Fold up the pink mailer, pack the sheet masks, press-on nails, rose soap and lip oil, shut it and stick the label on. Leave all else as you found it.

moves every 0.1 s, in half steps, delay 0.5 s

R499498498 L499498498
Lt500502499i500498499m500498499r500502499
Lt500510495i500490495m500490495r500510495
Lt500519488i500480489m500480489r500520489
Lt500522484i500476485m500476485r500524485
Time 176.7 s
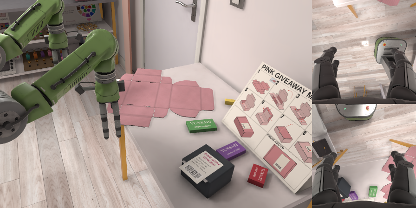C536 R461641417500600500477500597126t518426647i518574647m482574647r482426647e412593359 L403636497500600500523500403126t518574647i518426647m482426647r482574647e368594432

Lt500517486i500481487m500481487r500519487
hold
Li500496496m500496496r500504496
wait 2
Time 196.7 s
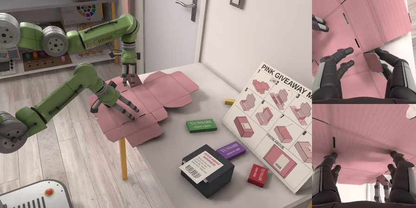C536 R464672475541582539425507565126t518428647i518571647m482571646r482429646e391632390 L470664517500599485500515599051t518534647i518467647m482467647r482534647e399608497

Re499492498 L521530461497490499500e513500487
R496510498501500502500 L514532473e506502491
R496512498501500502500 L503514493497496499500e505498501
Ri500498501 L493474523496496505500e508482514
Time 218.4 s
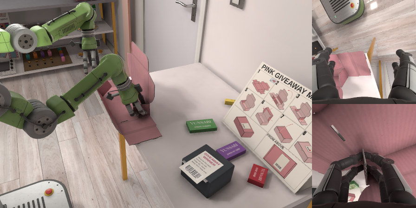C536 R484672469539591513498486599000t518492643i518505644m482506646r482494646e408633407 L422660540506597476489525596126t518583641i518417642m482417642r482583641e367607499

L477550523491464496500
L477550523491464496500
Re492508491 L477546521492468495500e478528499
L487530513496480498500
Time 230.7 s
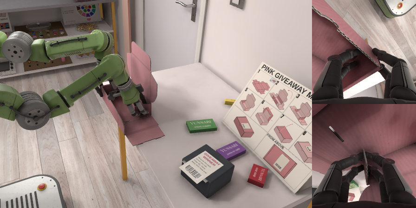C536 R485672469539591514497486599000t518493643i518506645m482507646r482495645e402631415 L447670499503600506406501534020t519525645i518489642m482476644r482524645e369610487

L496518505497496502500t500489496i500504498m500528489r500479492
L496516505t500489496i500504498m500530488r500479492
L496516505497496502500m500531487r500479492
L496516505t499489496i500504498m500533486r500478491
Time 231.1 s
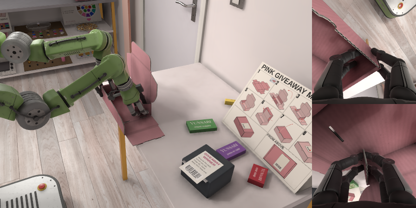C536 R485672469539591514497486599000t518494643i518506645m482507646r482495645e402631415 L446670499504600504406503535013t519523644i518494639m482475645r482522644e368611487

Lt499489496i500505498m500534485r500478491
Lt499488496i500506497m500536484r500477491
Lt499488495i500506497m500537483r500476490
Lm500536483
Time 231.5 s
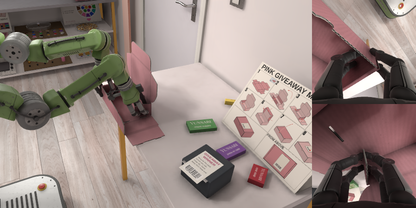C536 R485672469539591514497486599000t518493643i518506645m482507646r482495645e402631415 L446670500505600503407504535007t519520643i518497638m482474645r482520643e367612487

Lm500535484
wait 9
L494514506492496491500
L491512508486496481500t500489496i500507496r500477491
L491508508482496478500i500508495m500537481
L492506507483496475500t500492497i500511493m500536482r500480492
L492504507482498474500i500513492
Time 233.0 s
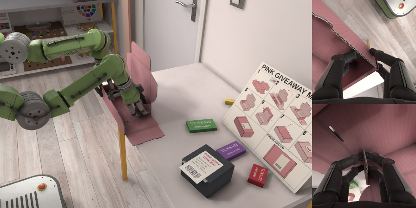C536 R485672469539591514497486599000t518494643i518506645m482507646r482495645e402631415 L445670500506600503407505536005t519519643i518498638m482474645r482519643e366612487

L492502507483498475500m500531484
L494502506488498484500i500514491r500481493
Lt499494498
Li500515490
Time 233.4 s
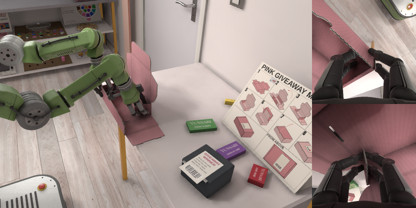C536 R485672469539591514497486599000t518494643i518506645m482507646r482495645e402631415 L445670500518598495408519535005t519516642i518495639m482477645r482517642e359615488

hold
hold
L501504502505496509500
L503508498512496521500i500516489r501482494
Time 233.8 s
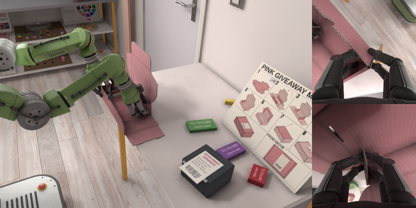C536 R485672469539591514497486599000t518494643i518506645m482507646r482495645e402631415 L444670500533593485413536532005t520515642i518495640m482481644r482516642e350618488

L506510499513496525500
L506512499513498525500i500514491m501527486r501482493
L504514500514496527500i500512492m501525487
L503516498514496527500t499491497i501511493m501523489r501481492
Li501509494m501522490r501480492
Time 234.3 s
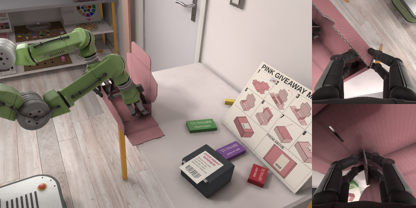C536 R485672469539591514497486599000t518494643i518506645m482507646r482495645e401631415 L444670500530594487411533532004t520515642i518495639m482481644r482516642e352618488

L498516501501498506500
hold
Li501508495m501521491r501479491
L498514501499496503500
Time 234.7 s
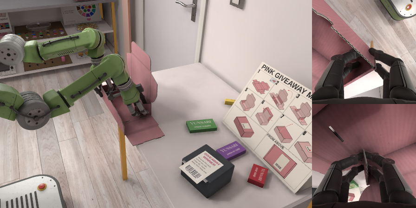C536 R485672469539591514497486599000t518494643i518506645m482507646r482495645e402631415 L445670500512599498407512534003t520518643i518498637m482484641r482517643e362613488

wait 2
L499516503t498492497i501504497m501517493r501483492
Lt498498500i501497502m501509498r501491497
Lt499502501i501493504m501504500r501496499
L499516503t499505501i501490504m501500501r501501500
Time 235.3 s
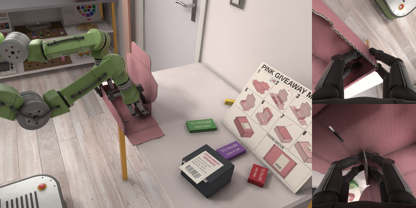C536 R485672469539591514497486599000t518494643i518506645m482507646r482495645e402631415 L445670500506600502406505534004t519518643i518499636m482485641r482517644e366611487

Lt499506502i501492503m501497502r501504501
Lt500504501i500487505m501497502r501505501
Lt500494499i500496503m500504501r500495499
Lt500495500i500497503m500503501r500496500
Lm500502501r500497500
Lt500494498i500506498m500509497r500493498
Lt500487496i500514494m500518493r500485494
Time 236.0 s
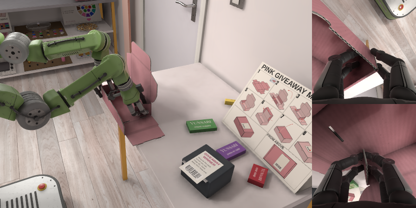C536 R485672469539591514497486599000t518494643i518506645m482507646r482495645e402631415 L445671500505600502406504534017t518523645i518490640m482482643r482519644e366612487

Lt500483493i500520490m500525488r500478490
Lt500482492i500518491m500528486r500476488
Lt500482491i500513493m500532483r500474486
Lt500482491i500515492m500526486r500474486
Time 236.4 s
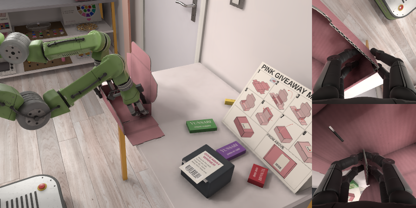C536 R485672469539591514497486599000t518494643i518506645m482507646r482495645e402631415 L445672500505600502406504533022t518522646i518484645m482480645r482518645e366612487

Lt500482492
hold
Lt499483492
hold
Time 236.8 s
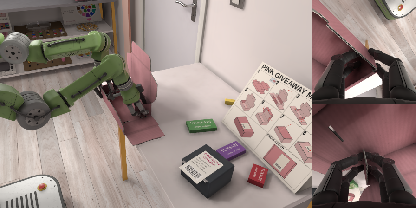C536 R485672469539591514497486599000t518494643i518506645m482507646r482495645e402631415 L444672500505600502406504534004t519516644i518496639m482486643r482514643e366612487

Lt499487494i500512494m500521490r500480490
Lt500496498i500504498m500507497r500493497
Lt500501500i500499500m500499500r500501500
Lt500501500m500499500r500501500
Lt500501500i500498500m500498500r500501500
L503500501t500501500i500497501m500498500r500501500
Lt500505500i500491502m500494500r500506500
Lt499511501i500482505m500488502r500512501
Lt499513502i500481506m500488503r500514503
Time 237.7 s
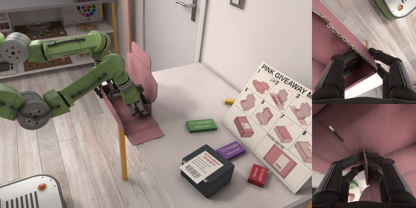C536 R485672469539591514498486599000t518494643i518506645m482507646r482495645e402631415 L444672500505600502406504534006t519518644i518496639m482485643r482515644e366612487

Lt499507501i500485504r500508502
Lt500501501i500491502m500497501
hold
hold
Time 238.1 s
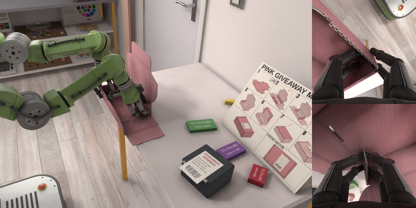C536 R485672469539591514498486599000t518494643i518506645m482507646r482495645e402631415 L445672500505600502406504533016t519522644i518490641m482480643r482520644e366612487

L501500502
Lm500499500
L502500499
L502496499
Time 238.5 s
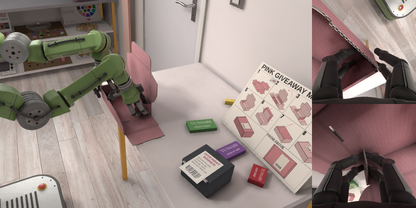C536 R485672469539591514498486599000t518494643i518506645m482507646r482495645e401631415 L445672500505600502406504533043t519531646i518472646m482471646r482530646e366612487

L501474502
L501452502
L503440501500496500500
L505444504503490501500
L513458513507476503500
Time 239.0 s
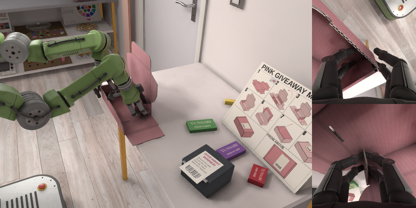C536 R485672469539591514498486599000t518494643i518506645m482507646r482495645e401631415 L445671500505600502406504533043t519530646i518471646m482470646r482530646e366612487

L518474522509462504500
L520482525512454504500
L520488525512452504500
L522490524513452502500
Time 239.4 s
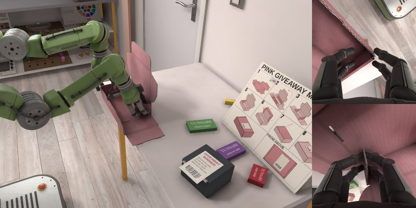C536 R485672469539591514498486599000t518494643i518506645m482507646r482495645e401631415 L445661500505600503405504531043t519530646i518471646m482470646r482530646e366608487

L520492525513454502500
L520492525513454502500
L519492524511456503500
L512494516508472502500
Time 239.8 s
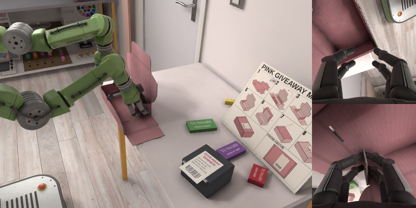C536 R485672469539591514498486599000t518494643i518506645m482507646r482495645e401631415 L448655505501599511400500503043t519530646i518471646m482470646r482530646e371602488

hold
hold
hold
hold
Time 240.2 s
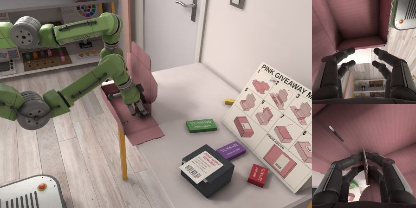C536 R485672469539591514498486599000t518494643i518506645m482507646r482495645e401631415 L452653511493598519405500467043t519530646i518471646m482470646r482530646e379597488

hold
hold
L499500498
hold
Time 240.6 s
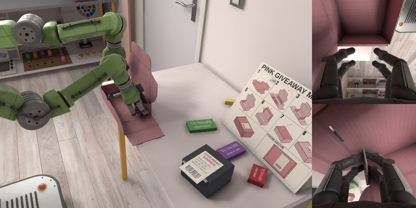C536 R485672469539591514497486599000t518494643i518506645m482507646r482495645e401631415 L453652512491597521408500460043t519530646i518471646m482470646r482530646e382595489

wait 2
Re496504498 L504518502e503516501
L506532506
L503532505
L503524501
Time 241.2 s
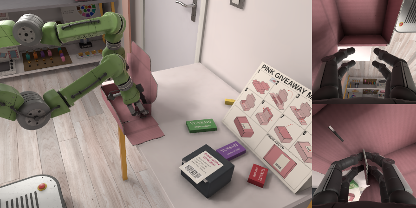C536 R485672469539591514497486599000t518494643i518506645m482507646r482495645e401631415 L452652512491597521408500460043t519530646i518471646m482470646r482530646e382595489

L500522500
L500528500i500499501
L499528503t500498500i500503500m500504500r500496500
Lt500494500i500508499m500509499r500491499
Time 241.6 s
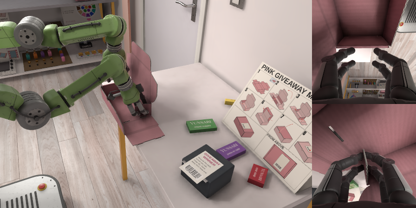C536 R485672469539591514497486599000t518494643i518506645m482507646r482495645e401631415 L453655512491597521408500460043t519530646i518471646m482470646r482530646e383597489

Lt500491499i500512498m500512497r500488497
L498526501i500510498m500509498
Lt500493500i500502500m500502500r500499500
Lt500500502i500489503m500489503r500511503
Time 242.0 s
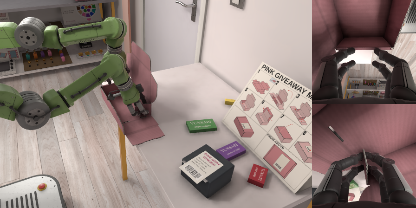C536 R485672469539591514497486599000t518494643i518506645m482507646r482495645e402631415 L453657512492598520408500460044t518531646i518471646m482470646r482530646e383598489

L501520502t501501502i500488503r500512503
L501500502502502499500t501505502i500485502m500488501r500512501
L502480499502508499500t501506501i500485501r500507500
L509476488498534501500i500488501
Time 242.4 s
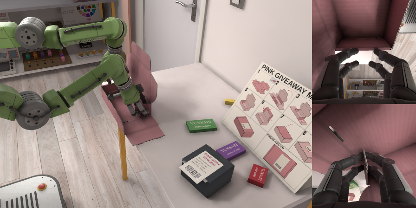C536 R485672469540591514497486599000t518494643i518506645m482507646r482495645e402631415 L453657512491598520408499460033t518530645i518481644m482481644r482519644e383598489

L517484473492560502500t500501500i500498500
L518496468490572503500t500499500i500502500
L518502468490574503500
L518504468489572505500i500502500
